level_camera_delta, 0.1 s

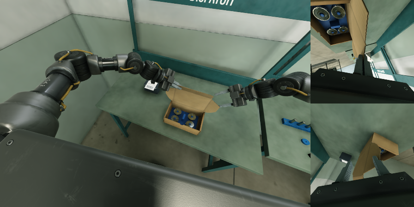R 370 534 392, -59 76 26, 11 39 -91, 61. L 139 482 447, 83 56 -1, 35 -50 79, 2. Base. Camera 728, 0 82 57, 100 0 0

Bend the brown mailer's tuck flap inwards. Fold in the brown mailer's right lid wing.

R485500491500500500501 L496512491547500477498 B500500500
